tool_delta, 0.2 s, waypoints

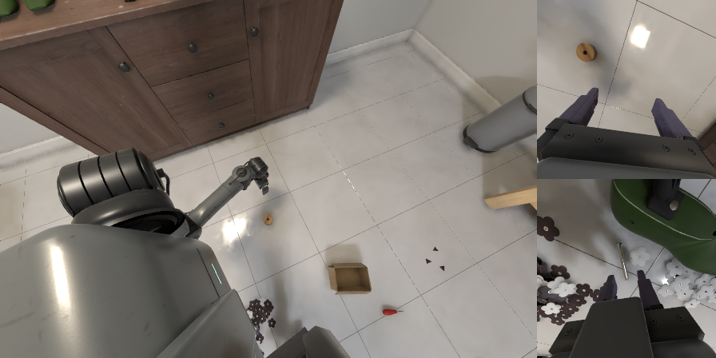R 71 1075 -507, -1 100 1, 87 1 -50, 38. L -45 882 313, 0 100 0, -53 0 85, 94. Base. Camera 1124, 0 93 36, 100 0 0

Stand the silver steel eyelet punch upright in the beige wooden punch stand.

R499500512499499499500 L499500500 B500500500
